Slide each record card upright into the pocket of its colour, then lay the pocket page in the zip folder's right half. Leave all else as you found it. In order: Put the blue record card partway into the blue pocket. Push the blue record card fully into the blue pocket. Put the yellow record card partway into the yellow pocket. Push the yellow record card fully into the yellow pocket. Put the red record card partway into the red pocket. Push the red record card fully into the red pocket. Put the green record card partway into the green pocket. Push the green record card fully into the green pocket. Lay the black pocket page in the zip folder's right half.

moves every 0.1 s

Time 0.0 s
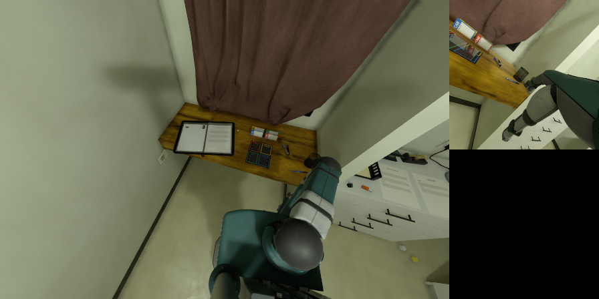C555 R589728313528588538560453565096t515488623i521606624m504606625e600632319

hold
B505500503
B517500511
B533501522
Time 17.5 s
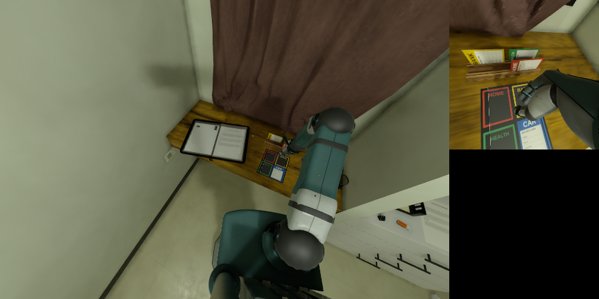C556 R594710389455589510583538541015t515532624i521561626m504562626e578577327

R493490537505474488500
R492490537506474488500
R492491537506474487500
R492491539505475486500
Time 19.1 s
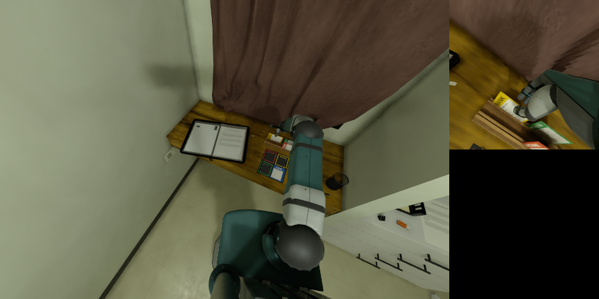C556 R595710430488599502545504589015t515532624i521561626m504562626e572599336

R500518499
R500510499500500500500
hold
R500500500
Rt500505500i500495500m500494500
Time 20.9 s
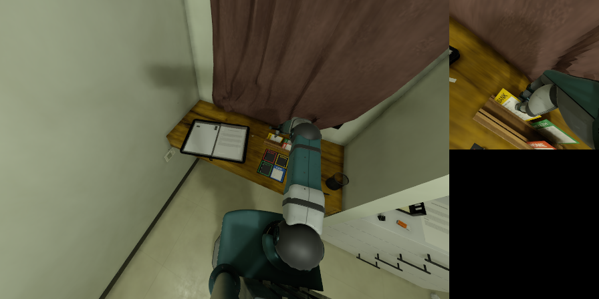C556 R595712429488599502545504589000t515539624i521551626m504552626e572602336

R495477489499502502500
R489479476498504504500
R486487463498508507500
R488497454497513509500
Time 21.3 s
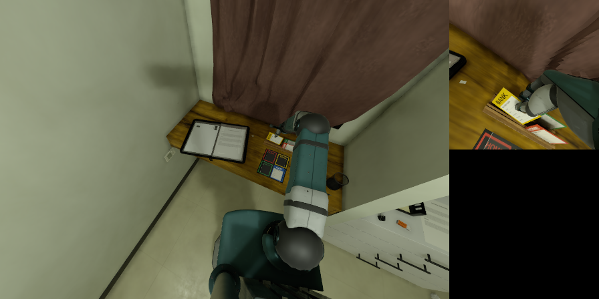C556 R591704420482598502550507586000t515539624i521551626m505551626e571587333

R500504457495519512500
R513507465494524514500
R521508472494526514500
R524509475494526513500
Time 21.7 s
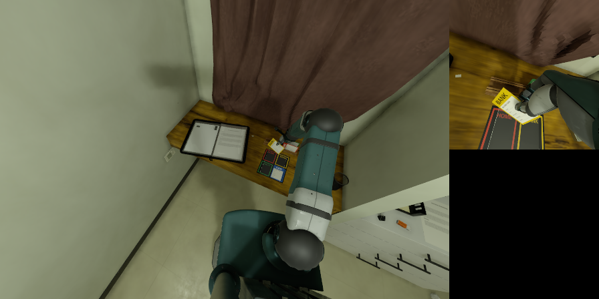C556 R593706405465594504572524565000t515539624i521551626m505551626e574581330

R525509475494527512500
R525509475494527512500
R525509475494527511500
R525509475494527510500
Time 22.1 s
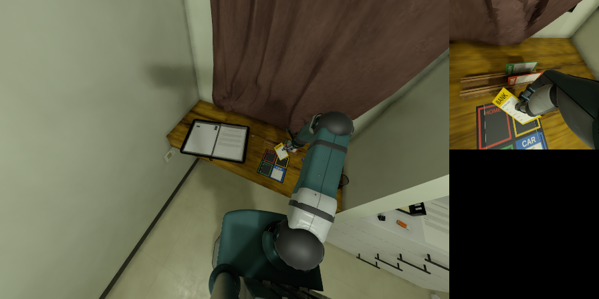C556 R603709395452587513586543529000t515539624i521551626m505551626e581582327

R525509475494528510500
R524509476494528509500
R524508476495527508500
R523508476495527507500
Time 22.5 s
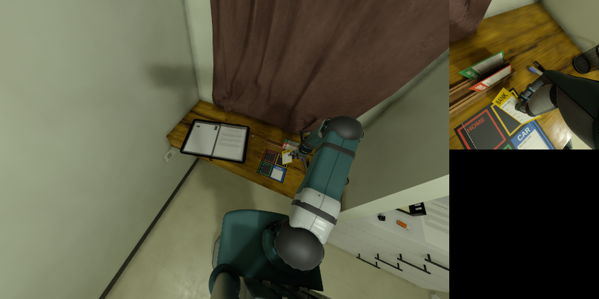C556 R613713385449582527583555489000t515539624i521551626m505551626e588584324

R518507480495522506500
R513505486496516505500
R507502493498509502500
R502500498499503501500
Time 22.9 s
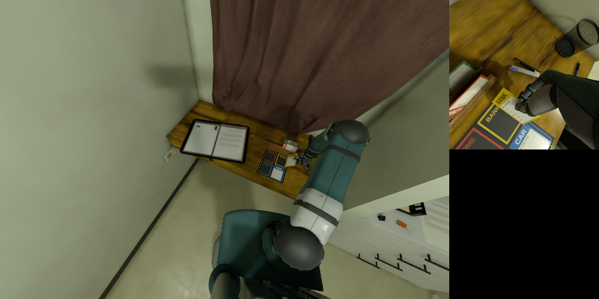C556 R619715379452580536573559466000t515539624i521551626m505551626e592585323

hold
hold
R502505499500498500500
R504510499499497500500
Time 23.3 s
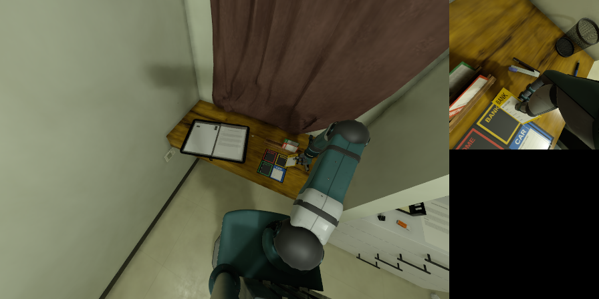C555 R619716379451580535573559466000t515539624i521551626m505551626e592586323

R503510500
R502508500499499500500t501507498i499496499m500498499
Rt500502499i500499499m500499499
R500502499t500499500i500501500m500501500
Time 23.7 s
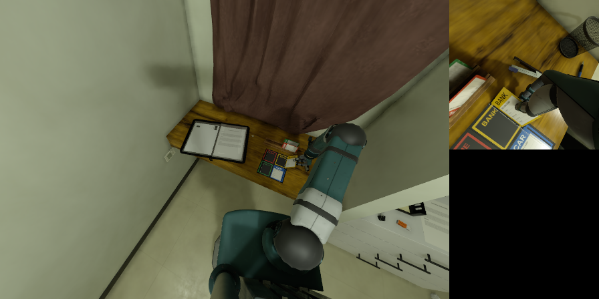C556 R620719378450580533573559467000t516539624i521552626m505552626e593590323

R500500500500500500500t500497500i500503500m500503500
R500500500t500496500i500502499m500505500
Rt500493500i500514501m500509500
Ri500513500
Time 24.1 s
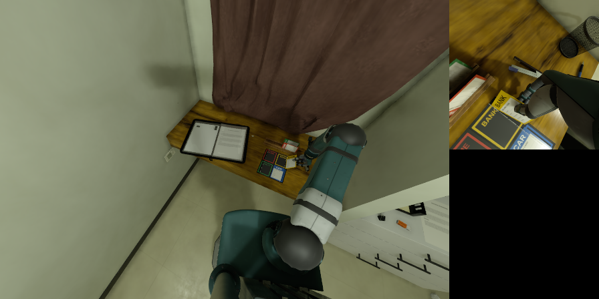C556 R620719378450580533573559467006t515534625i521553625m504557626e593590323

Rt500499500i500508500
hold
hold
hold
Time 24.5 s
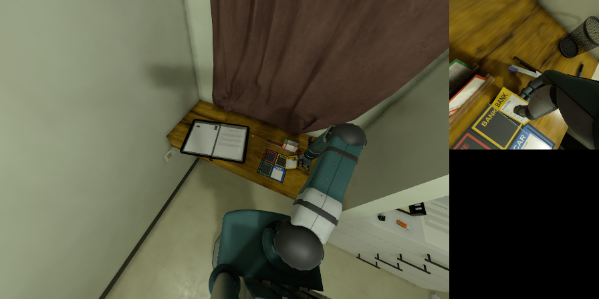C556 R620719378450580533573559467014t515532625i521562625m504561626e593590323

R501503499499499501500m500500499
R502506499497499502500t500498500i500502500m500502499
R502507500497498502500
R501507501497498502500t500495500i500504500m500504500
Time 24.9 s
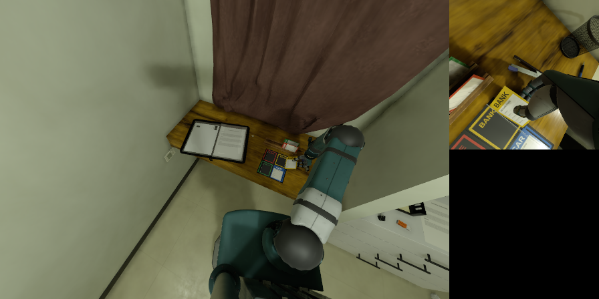C556 R621721378448580529573560466017t515531625i521563625m504563625e594593324

R500506501497498502500
R500506501498498501500
R500507500i500501500
R501506500500500500500
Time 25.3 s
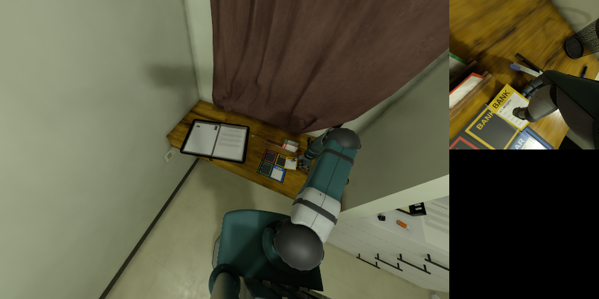C556 R621724378446580526573560466023t515528625i521566625m504566625e594597324

R506504497500501500500
R511502495499502501500
R509501494495502504500
R504501495490501507500
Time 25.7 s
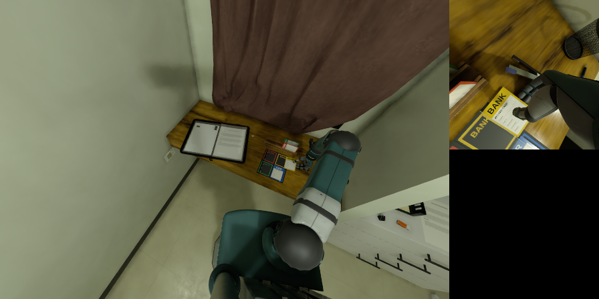C555 R624725377444579524570561463023t515527625i521566625m504566625e596600324

R500502498489500508500
R499503501490500507500
R500502501494500504500
R500501500
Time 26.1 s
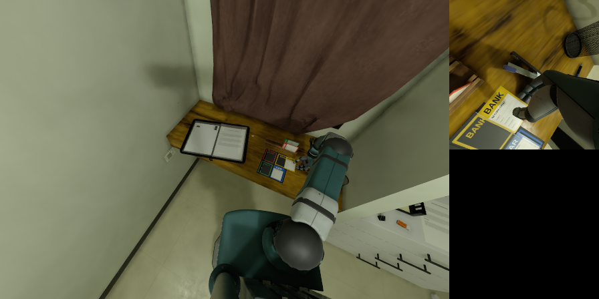C556 R624726376437576514564562454023t515527625i521565625m504566625e597609324

hold
R500501499500500500500i500502500
R499500499
R495495497
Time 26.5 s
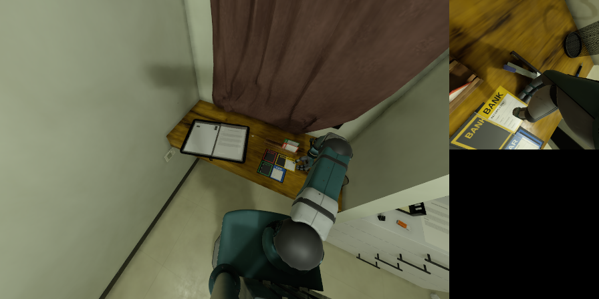C556 R624726375437576514564562454023t515527625i521565625m504566625e597609324

R488490494i500503501
R476492489i500501501
R466496484499500499500
R464500483i500499500
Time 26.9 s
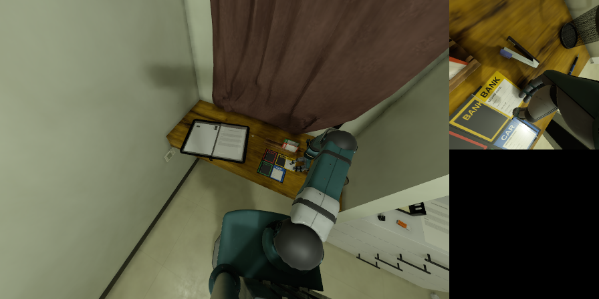C555 R614723371437577514564561454024t515527625i521567626m504566625e594598325

R469502484
R481506490
R494508497
R501506502
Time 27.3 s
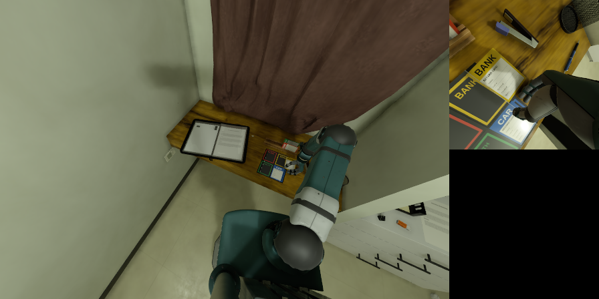C555 R605725367438577513565560454024t515527625i521567626m504566625e591594326

R502503504
R502501503
R501500503
R502500503
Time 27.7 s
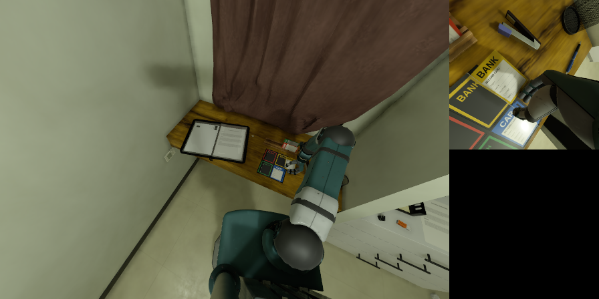C555 R606726368437577513565560454023t515527625i521565625m504566625e591596327

R501501503
Ri501502500
Ri501503500
hold
hold
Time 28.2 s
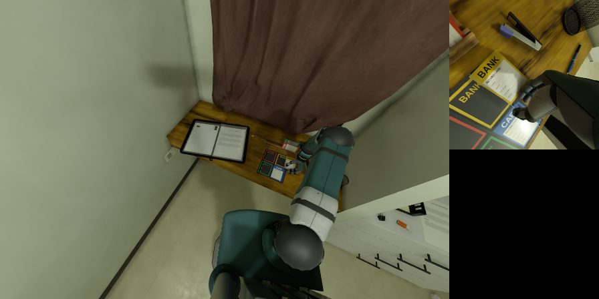C555 R606726369438577513565560454023t515527625i521565625m504566625e591597327

R501496499i500504501
R503493499
R512492503i500501501
R522494509i500498500
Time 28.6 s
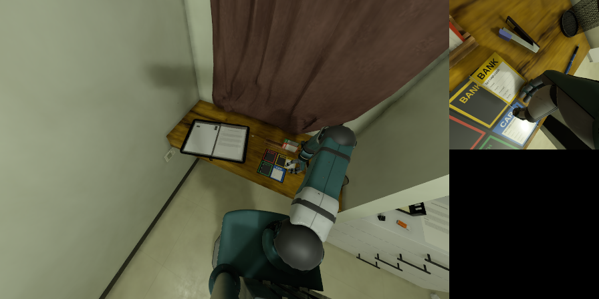C555 R609724369437577513565561454025t515527625i521568626m504566625e592595326

R530497513500500501500
R533499515
R528502512501500500500
R518506508501500500500
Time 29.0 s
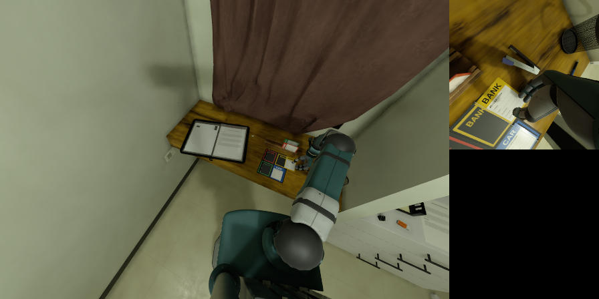C556 R621723374436576513564562454024t515527625i521566626m504566625e596604325

R509508504
R503507502
R501504501
R500502500
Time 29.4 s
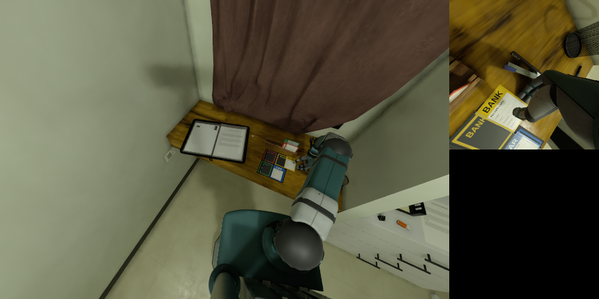C555 R624726376436576513564562454023t515527625i521565625m504566625e597609324

hold
hold
R494500502i500502500
R489500505i499503500
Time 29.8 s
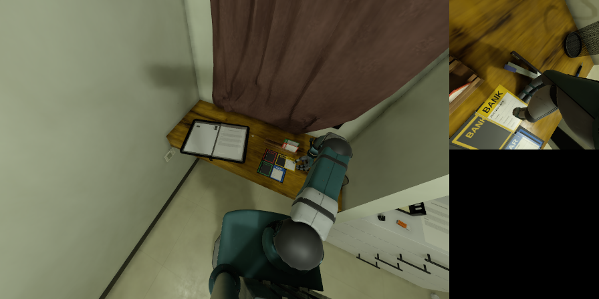C555 R623726376437576514564562454023t515527625i521565625m504566625e597609325

R486500507
R486500507500500500500i500503501
R487501507500500500500
R487501506499500500500
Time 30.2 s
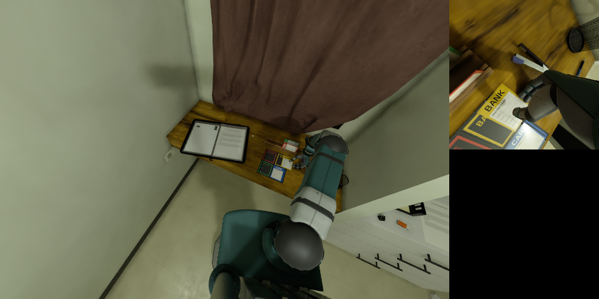C555 R617726379437577513565561454023t515527625i521566625m504566625e594608327

R486501506
R487501506501500499500t500505500i500497501m500496500
R493500503505501496500t500505499i500499500m500499500
R499499500509503494500t501509498i500496499m500498499
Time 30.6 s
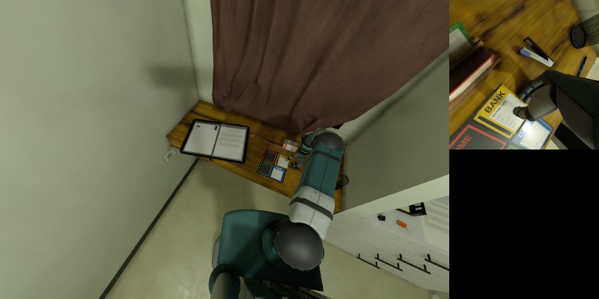C556 R612726381439578515566560455018t515531625i521563626m504563625e591605328

R502498499512504493500t501509498i500495498m500497499
R502499499512504492500
R502501499511504493500t499497501i500500501m500499501
R501502500509504494500t499498501i500502501m500501501
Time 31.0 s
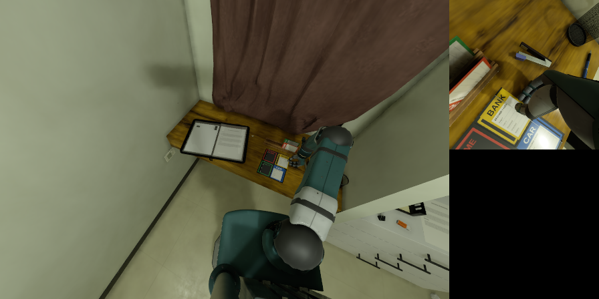C555 R613726382449580532570560462007t516538623i521559624m505561625e590596327

R496502502506502497500t499495501i500504501
R490501505i500501501m500500501
R487502507
R487502507i500499500
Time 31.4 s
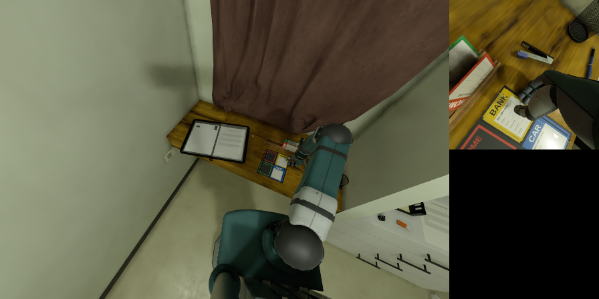C555 R611726383452579537571560464013t515533624i521562626m505560625e588595328

R491501504m499502500
hold
hold
hold
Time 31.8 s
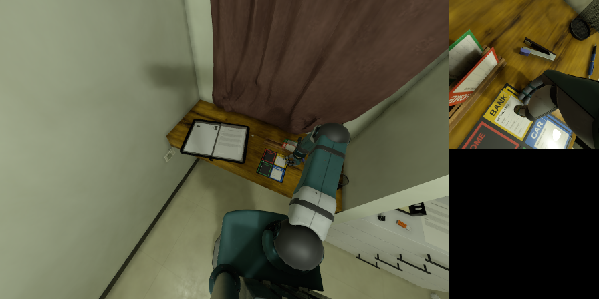C555 R608726385452579537571560464013t515533624i521561625m504560624e587595329

R502490498t500498500m500504501
R504479497500499499500
R505475500503490497500m500502501
R504478504505480494500m500499500
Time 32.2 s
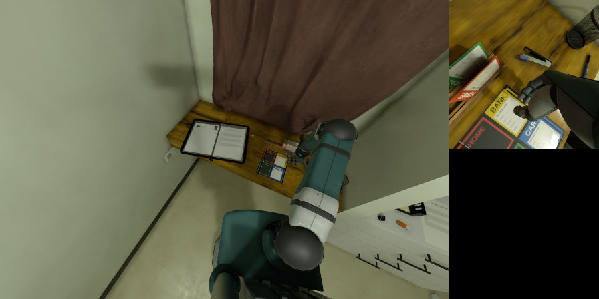C555 R610718384451580535576559473016t515531624i521561625m504564626e587588327

R502483508505474492500
R500488510505472491500
R499490510505473491500
R499491509504473490500
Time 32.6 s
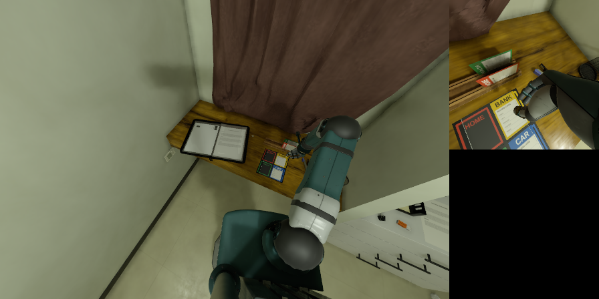C556 R610713387450584520587549510015t515531624i521561625m504562625e586584326

R499491509504473489500
R498491509504473488500
R498490509503474488500
R498490509503474487500
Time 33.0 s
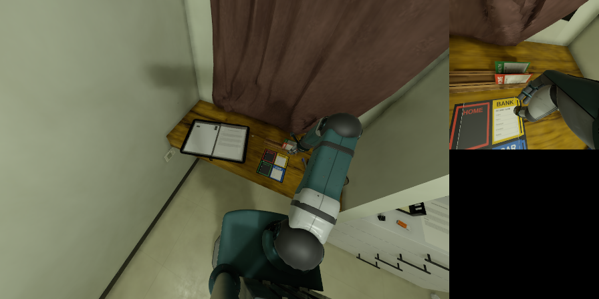C555 R610709391461592507582532547015t515531624i521561625m504562625e585581325

R498491509503474486500
R497491509502474486500
R497491509502475485500
R498492511502476485500
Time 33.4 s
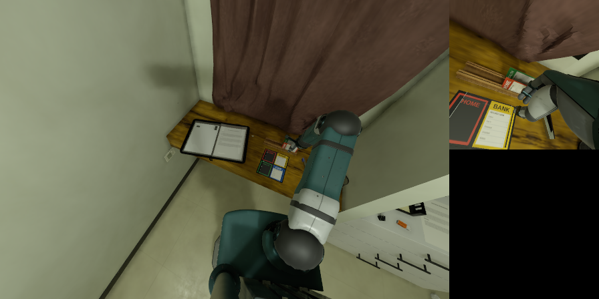C555 R610706394481598499563514576015t515531624i521561625m504562625e582579325

R504494521501477485500
R509496531501480487500
R511500531501488492500
R510501526501495496500
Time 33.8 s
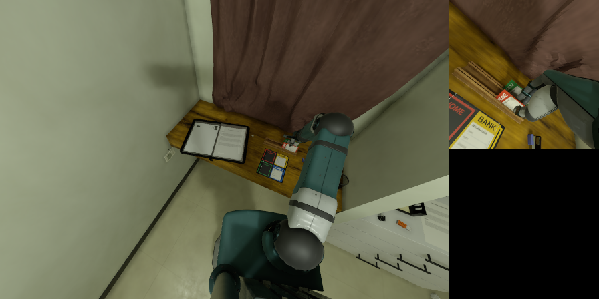C556 R614705406497600497545504589015t515531624i521561625m504562625e581583328

R507501515
hold
hold
hold
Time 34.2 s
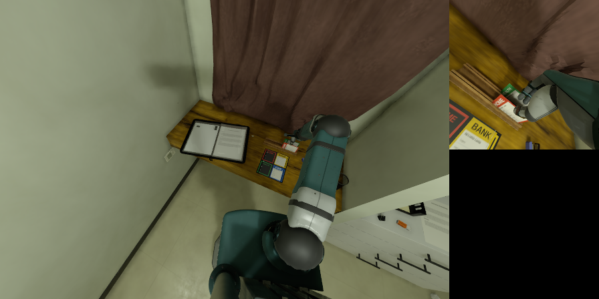C555 R616705408498600497544503590015t515531624i521561625m504562625e582586329

R500508500
R500517499
R500521499
R500518499
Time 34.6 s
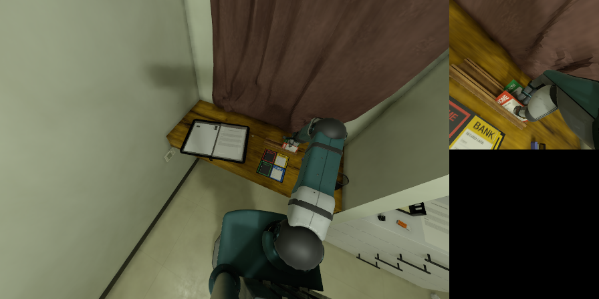C556 R615712408498600497544504590015t515531624i521561625m504562625e582590330

R499510499
hold
R500500500
Rt500504501i500495500m500495500
hold
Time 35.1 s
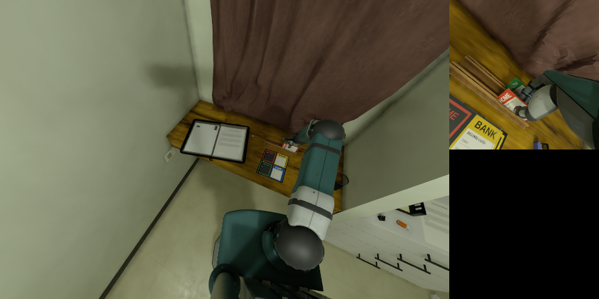C556 R615713408498600497544503590014t515532624i521561626m504561625e583593330

Rt500504500i500495500m500495500
Rt500506500i500494500m500495500
Rt500506500i500494500m500495500
Rt500505500i500495500m500494500
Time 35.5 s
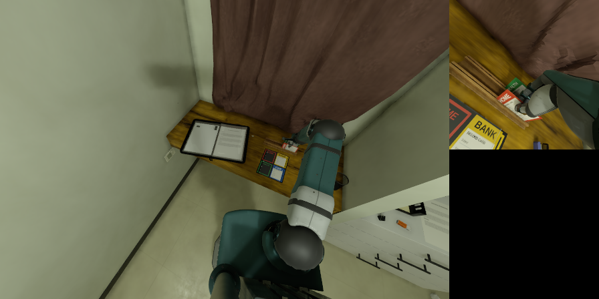C556 R615713408498600497544503590001t515538625i521554626m504554626e583593330

Ri500498499m500499499
Rt501505498i500496498m500499499
Rt501509496i500494497m501498498
Ri500496498
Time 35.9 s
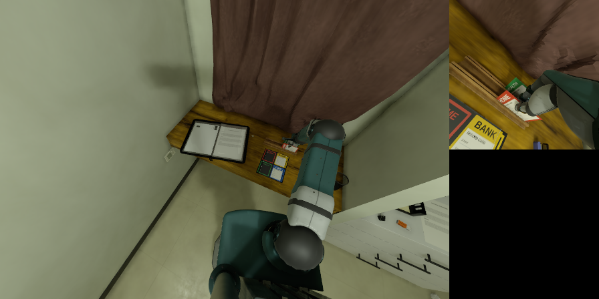C556 R615713408498600497544503590000t515538625i521550625m504552625e583593330

Ri500498498
R500498500t501509497
R500490501
R499482499500501501500
